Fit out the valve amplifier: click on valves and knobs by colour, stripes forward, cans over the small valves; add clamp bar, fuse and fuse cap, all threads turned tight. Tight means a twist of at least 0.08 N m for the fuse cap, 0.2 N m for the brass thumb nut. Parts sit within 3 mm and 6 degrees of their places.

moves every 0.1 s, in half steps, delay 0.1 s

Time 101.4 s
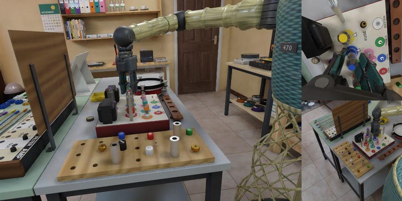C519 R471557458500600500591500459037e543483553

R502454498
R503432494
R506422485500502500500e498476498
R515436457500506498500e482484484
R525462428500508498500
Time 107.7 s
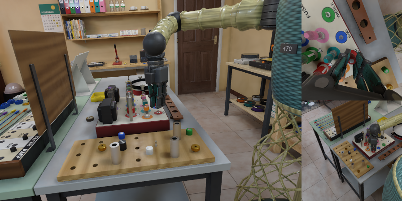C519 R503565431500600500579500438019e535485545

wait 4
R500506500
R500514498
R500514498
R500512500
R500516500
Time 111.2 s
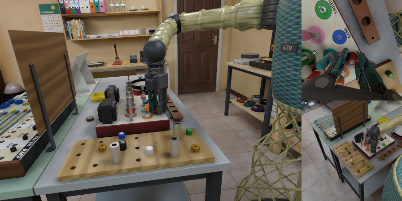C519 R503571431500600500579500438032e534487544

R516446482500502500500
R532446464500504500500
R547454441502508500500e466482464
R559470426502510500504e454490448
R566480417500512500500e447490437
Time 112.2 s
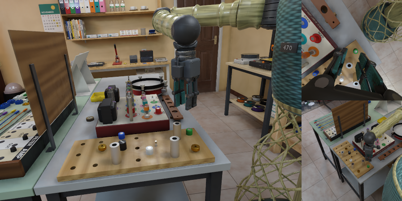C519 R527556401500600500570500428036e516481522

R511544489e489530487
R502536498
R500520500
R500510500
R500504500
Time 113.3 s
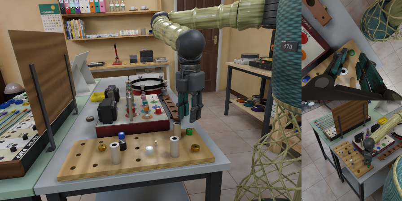C519 R529565399500600500569500427036e513487517

R502544500e500532500
R502548500
R502544500
R500532500
R500520500
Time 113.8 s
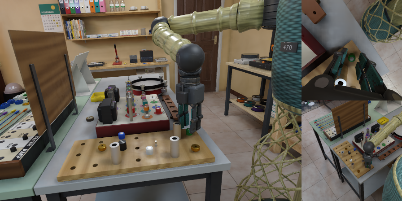C519 R530577399500600500569500427036e513493516

R500512500
hold
R500502498
R500500498500500500476
hold
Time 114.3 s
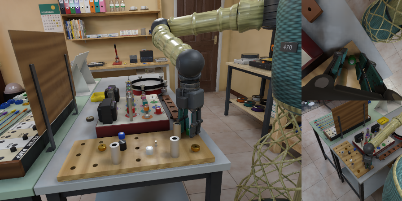C519 R529580399500600500569500427036e513495516

hold
hold
hold
hold
R500482500e502496502
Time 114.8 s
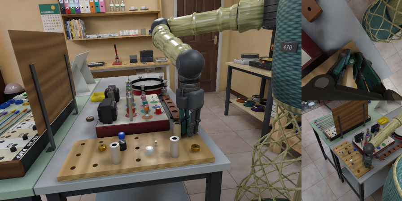C519 R529580399500600500569500427019e513495516

R500460504e505482513
R491442521e515464530
R479434540e528460552
R471444561
R464460580
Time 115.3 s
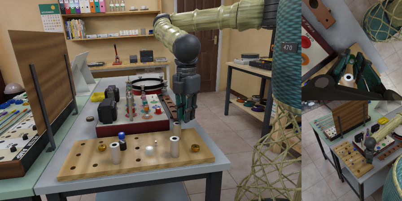C519 R526567405500600500569500427019e517489522

R459472590500502500500e568478589
R457478590e571488585
R457480590e570488575
R457480590502502500500e570488571
R459482592e573494567
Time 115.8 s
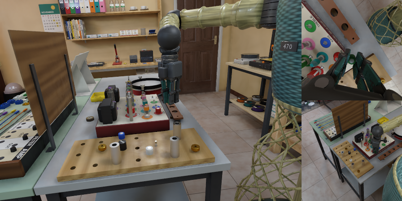C519 R515560430500600499568500427019e535482545

R459480592e571496561
R459480590e567498550
R460482586
R462490580
R466500570502502500500
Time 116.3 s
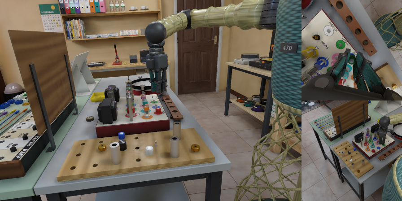C519 R503555454500600499568500426019e554481561

R478524550
R487542529
R495540509e502518502
R500530500500500500500
R500520498
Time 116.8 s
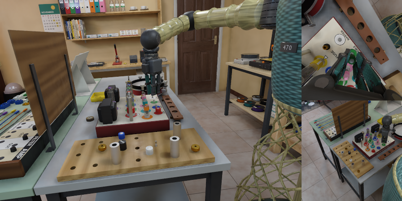C519 R499562464500600500567500426019e561483565

R500510498
R500504498
hold
R500502500
hold
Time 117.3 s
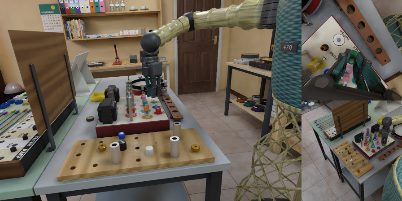C519 R499565464500600500567500426019e560484565

hold
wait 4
R500506498
R500514496
R500514496
R500510498
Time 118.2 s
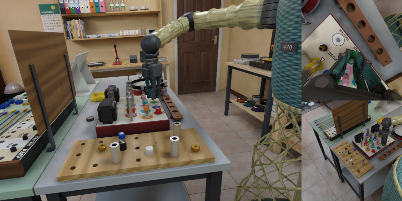C519 R498567464500600500567500426019e560485565

R502516500
R502522500
R500524500
R500520500
R500524500
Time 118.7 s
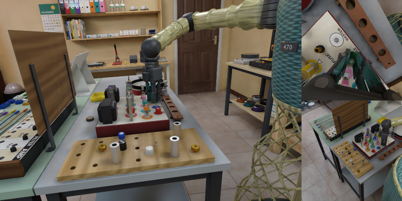C519 R498571464500600500567500426019e559486564

R500528500
hold
hold
hold
R502516500
R502506500
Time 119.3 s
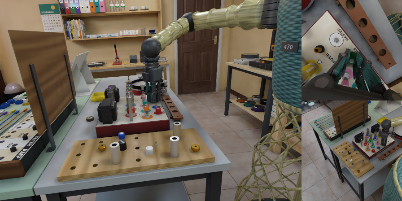C519 R498571464500600500567500426019e559486564

R500500500e500504502
R500496500e500504500
Re500500500
hold
hold
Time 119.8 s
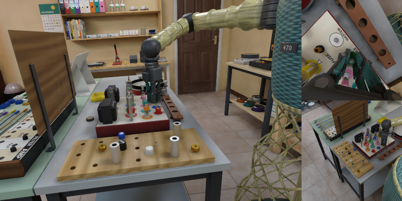C519 R498571464500600500567500426019e559486564

hold
R500496500500500500512
R500498500
hold
hold
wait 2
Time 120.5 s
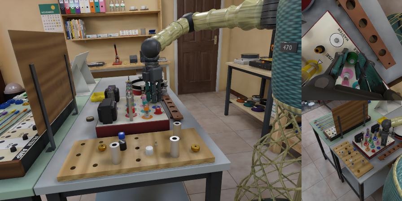C519 R498571464500600500567500426031e559486564

hold
R500478498
R501456494
R500434480
R499426460e477480487
R496438429e449484468
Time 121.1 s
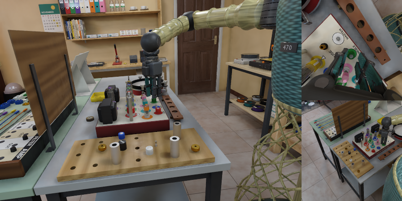C519 R498562462500600500567500426031e559483564

R495462407500502498500e424484445
R493482392e411486431
R493492390500504500503e412490425
R493496390e416492424
R495502391e421496420
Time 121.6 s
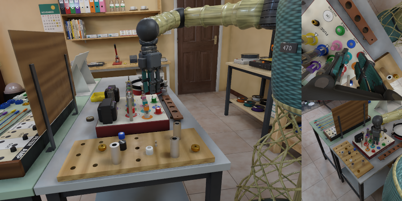C519 R497552438500600500565500424033e539479549

R495502389500502500500e423496414
R493500388e426500409
R495500389500502502500e432498407
R495500391498502502500e439502404
R495502391498502500500e445506407
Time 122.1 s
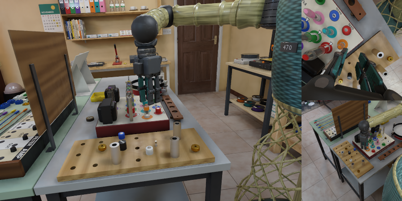C519 R496552407500600501564501423034e518478524

R495502393498504500500e449502401
R494508395e455502402
R495514405e463510407
R496530431e474520430
R499546460e485526456
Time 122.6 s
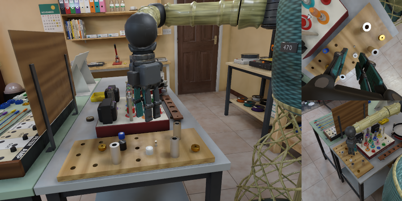C519 R494554379501600500562500422034e505479498

R500548484e494528483
R500538498500502502500e498524498
R500520502e500508500
R502512500500500500500e498506502
R500504500
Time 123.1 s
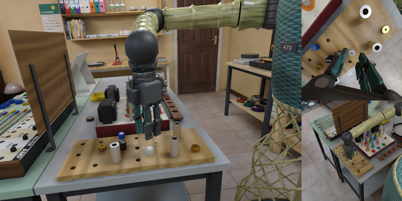C519 R494565373500600500562500421034e503484491

R500504500
hold
hold
hold
R500514500
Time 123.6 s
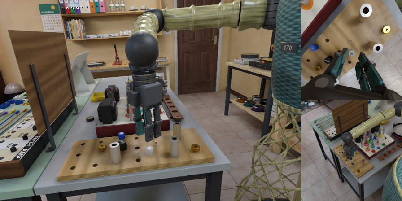C519 R494565373500600500562500421034e503485491

R500532500
R500546500
R502550500e500534498
R502544500
R500534500
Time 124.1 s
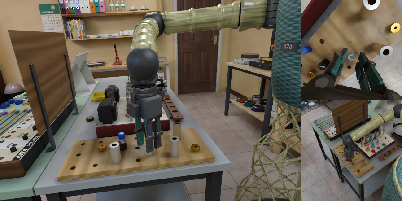C519 R494575373500600500562500421034e502490490

R500522500
R500510500
R500504500
hold
R502500500500500500477
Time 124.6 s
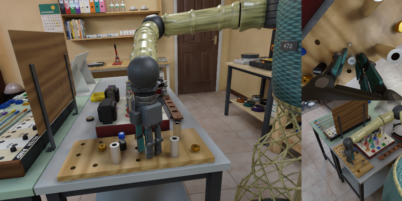C519 R494580373500600500562500421034e502492490

hold
hold
hold
hold
hold
R500480500500500500491
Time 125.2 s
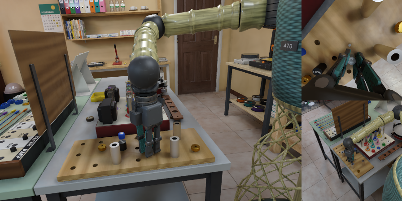C519 R494580373500600500562500421019e502492490

R500456502e501480508
R498432514500502500500e506470521
R500418530
R502416553500504500500
R503432575500508498500e531468578
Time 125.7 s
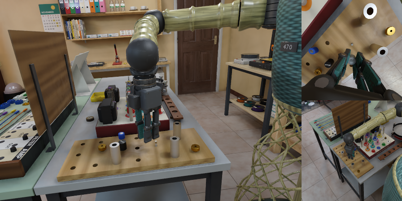C519 R494566377500600500561500421019e504485495

R501450591500508498500e540484591
R502466601500508498500e547482596
R504478605502510500500e551488595
R506488605502510500500e557496595
R504494605500510498500e562496592
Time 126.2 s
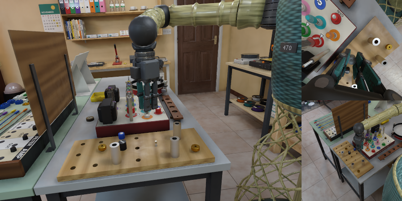C519 R495554401500600500555500416019e515478519

R503496607500508498500e566502588
R503492607502508500500e569500583
R503494607502510500500e575502583
R504494605502510500500e576502575
R503492607502510500500e582502576
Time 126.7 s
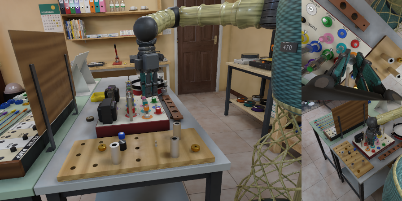C519 R495552431500600499547500412019e534478544

R504492605500510498500e583502568
R504494605500508498500e583504562
R504496603502508500500e586510560
R504496603502510500500e582508552
R505510597502510500500e581512548
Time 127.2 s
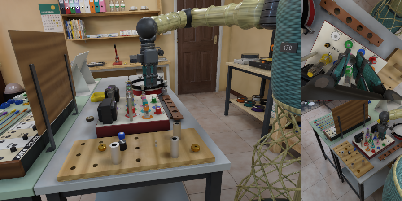C519 R496550460500600499539499408019e558480563

R504528585502508500500
R503546559
R500554530500502500500
R499548510
R500534502
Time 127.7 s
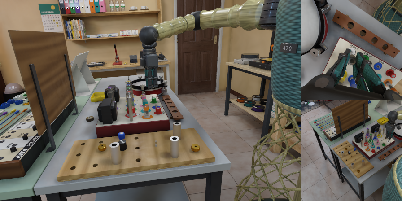C519 R497559480500600499534499406019e573483572

R502520498
R500510498
R500504498
R500502498
hold
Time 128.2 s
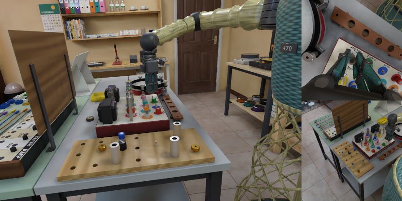C519 R496565480500600500534500406019e572484571

hold
hold
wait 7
R500508498
R500514498
R500514498
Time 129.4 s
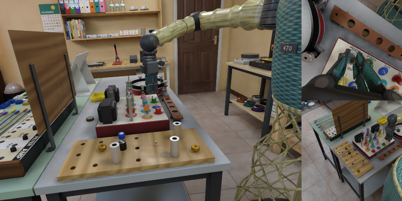C519 R496566480500600499534500406019e572485571

R502512498
R502516498
R500522500
R500524500
R500520498
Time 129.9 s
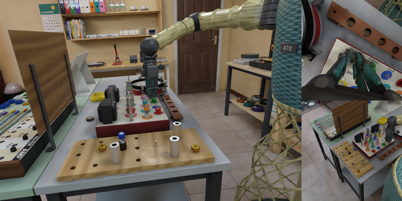C519 R496571480500600499534499406019e571485571

R502522500
R502526500
Re496514498
R502526500
hold
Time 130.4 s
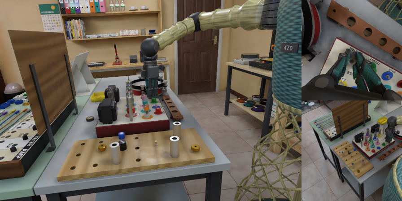C519 R496571480499600500534500406019e571486571

hold
R502514500
R500504498
R500500498
R500496498
hold
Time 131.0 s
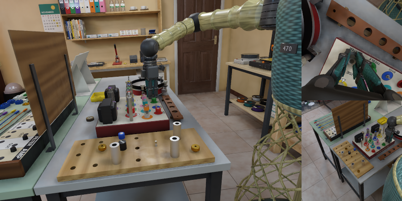C519 R496571480500600499534500406018e571486571

R500494498
hold
hold
R500496498502500500513
hold
R500498498
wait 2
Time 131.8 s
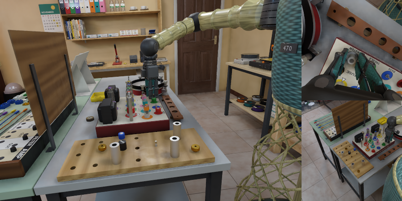C519 R496571480499600500534500406032e571486571

hold
hold
hold
R502478498
R500454496500502500500
R496428485500508500500e498490500
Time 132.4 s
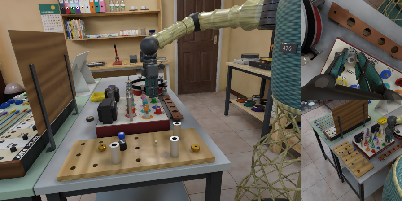C519 R496568480500600500533500406032e571485571

R490412469500514498500
R482418450500524498500
R476434433500532500500
R475450425500538500500
R475464425500538500500e432484458
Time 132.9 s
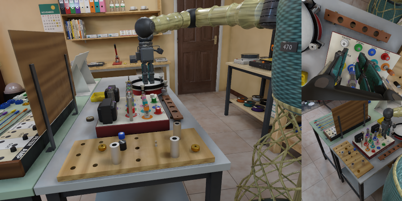C519 R492548467500600500513500401032e563480567

R474474427500536500500e433488454
R474480427500536500500e435484452
R475482425500538500500e435488450
R475482425500538500503
R475484425500536502500
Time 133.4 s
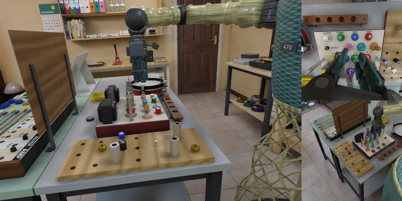C519 R485541447500600500477500403032e545475554

R474484427500536502500
R474484427500538500500e446486443
R474484427500538500500e447492439
R475486425500536500500e450490442
R474486427500536502500e454488442
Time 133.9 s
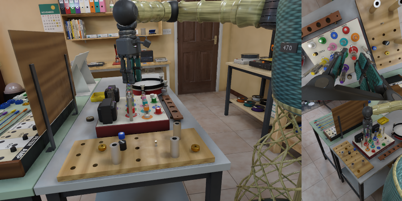C519 R478537427501600500444501417035e529471538

R476492427500536502500e455490438
R476498427500538502500e457492437
R475510425500538502500e457498435
R476524427500536500500e459508435
R479552435500532500500e463520439
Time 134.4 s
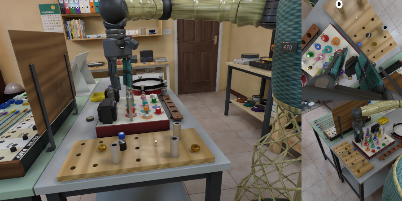C519 R472537407500600500419500441035e517469520

R482578448500526502500e470534450
R489596471500514502500e479548469
R497602490498506502500e489548487
R502594500e495542493
R504578502e498540500
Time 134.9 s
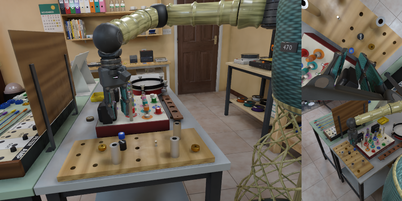C519 R468560397500600500410500456035e509478508

R502556500e498534500
R502540500
R502524500
R502512500
R500504500
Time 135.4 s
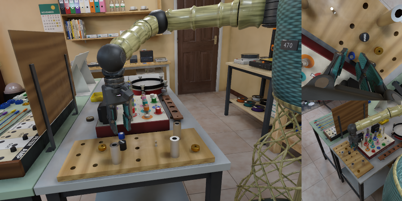C519 R469572397500600500410500456035e509485507

R500502500
hold
R500500500
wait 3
R500512500502504500500
R500524500502508500500
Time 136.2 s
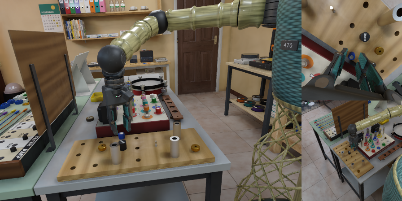C519 R469573397500600500410500456035e509486508

R500526500500506500500
R500522500500504500500
R502516502
R502510500
hold
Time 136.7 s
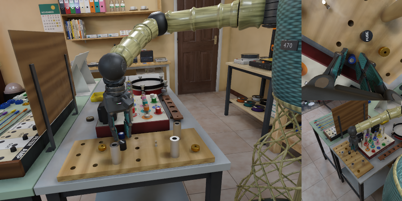C519 R468579398500600500408500460035e508488506

hold
R500500500500500500477
hold
hold
hold
hold
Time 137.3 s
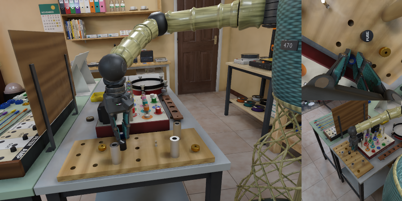C519 R468579398500600500408500460019e508488506

hold
R500480498500500500491e499498508
R502458498e501486510
R508436501500498500500e505472513
R520426504500496500500
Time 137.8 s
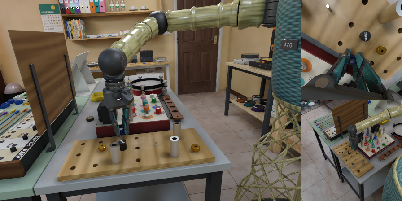C519 R469573398500600500408500460019e509487507

R549434512500494500500
R576448521500490498500e523474543
R589464529500486498500e527486547
R592476537500484498500e532488556
R587476548500482498500e539486563
